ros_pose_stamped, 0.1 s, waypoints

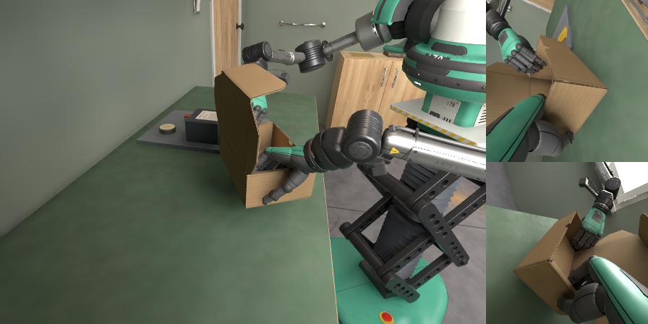R 552 -106 123, 42 6 -91, -1 100 6, 4, tips 15 36 124, 21 54 126, 4 56 125, -12 57 121, -28 55 109. L 571 120 89, 54 1 -84, -3 100 -1, 5, tips 13 -44 123, 21 -63 125, 5 -64 124, -12 -64 122, -27 -64 109. Base. Camera 747 515 425, -26 -82 -51, -96 29 2
right_pose: {position: {x: 0.5525, y: -0.1059, z: 0.1234}, orientation: {x: 0.004, y: 0.976, z: 0.031, w: 0.215}}
right_gripper: {position: 0.0045}
right_thumb: {thumb_x: 0.0151, thumb_y: 0.0357, thumb_z: 0.1242}
right_index: {index_x: 0.0211, index_y: 0.0544, index_z: 0.1262}
right_middle: {middle_x: 0.0042, middle_y: 0.0559, middle_z: 0.1253}
right_ring: {ring_x: -0.0124, ring_y: 0.0570, ring_z: 0.1210}
right_little: {little_x: -0.0281, little_y: 0.0550, little_z: 0.1089}
left_pose: {position: {x: 0.5710, y: 0.1197, z: 0.0887}, orientation: {x: -0.013, y: 0.960, z: 0.000, w: 0.281}}
left_gripper: {position: 0.0047}
left_thumb: {thumb_x: 0.0131, thumb_y: -0.0440, thumb_z: 0.1230}
left_index: {index_x: 0.0211, index_y: -0.0632, index_z: 0.1247}
left_middle: {middle_x: 0.0048, middle_y: -0.0642, middle_z: 0.1243}
left_ring: {ring_x: -0.0122, ring_y: -0.0644, ring_z: 0.1221}
left_little: {little_x: -0.0272, little_y: -0.0643, little_z: 0.1092}
base: {forward: 0.0000, left: 0.0000, turn_left: 0.000}

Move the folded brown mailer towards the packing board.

right_pose: {position: {x: 0.5539, y: -0.1067, z: 0.0958}, orientation: {x: 0.012, y: 0.976, z: 0.031, w: 0.215}}
right_gripper: {position: 0.0000}
right_thumb: {thumb_x: 0.0168, thumb_y: 0.0546, thumb_z: 0.1165}
right_index: {index_x: 0.0200, index_y: 0.0416, index_z: 0.1212}
right_middle: {middle_x: 0.0043, middle_y: 0.0520, middle_z: 0.1234}
right_ring: {ring_x: -0.0121, ring_y: 0.0555, ring_z: 0.1202}
right_little: {little_x: -0.0272, little_y: 0.0534, little_z: 0.1083}
left_pose: {position: {x: 0.5721, y: 0.1194, z: 0.0616}, orientation: {x: -0.009, y: 0.960, z: -0.003, w: 0.279}}
left_gripper: {position: 0.0002}
left_thumb: {thumb_x: 0.0153, thumb_y: -0.0599, thumb_z: 0.1161}
left_index: {index_x: 0.0204, index_y: -0.0543, index_z: 0.1218}
left_middle: {middle_x: 0.0040, middle_y: -0.0604, middle_z: 0.1233}
left_ring: {ring_x: -0.0119, ring_y: -0.0614, ring_z: 0.1207}
left_little: {little_x: -0.0274, little_y: -0.0641, little_z: 0.1089}
base: {forward: -0.0001, left: 0.0006, turn_left: 0.000}
